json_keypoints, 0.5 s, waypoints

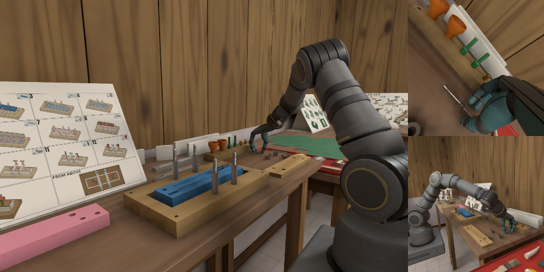R 477 -324 16, 5 -4 -100, 100 1 5, 21, tips 13 22 105, 20 56 105, 5 56 105. Base. Camera 31 473 238, 67 -72 -18, -74 -68 -1
{"arm": {"points": [470.3, -318.7, 136.2, 456.3, -324.1, 15.4, 497.3, -323.7, 17.6], "thumb": [13.2, 22.4, 104.8], "index": [20.1, 55.6, 105.0], "middle": [5.0, 56.3, 105.4]}, "base": [0.0, 0.0, 0.000]}

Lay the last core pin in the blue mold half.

{"arm": {"points": [470.4, -318.0, 132.6, 461.6, -323.5, 12.0, 492.1, -323.1, 13.7], "thumb": [13.0, 28.6, 104.8], "index": [20.1, 51.6, 105.0], "middle": [5.0, 51.1, 105.4]}}
